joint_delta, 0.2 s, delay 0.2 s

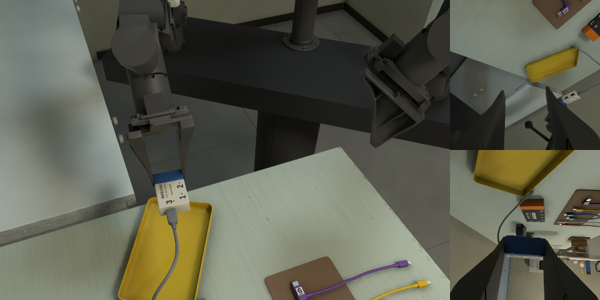R joints 20 18 107 7 79 -9, 512 -111 166, 63 43 -65, -56 83 1, 45. L joints 11 1 102 57 60 -77, 391 185 235, 19 -55 -81, 98 1 22, 48. Camera 930 117 690, -67 -22 -71, -30 95 0

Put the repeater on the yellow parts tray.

R496557621326500499495 L500500500500500500499
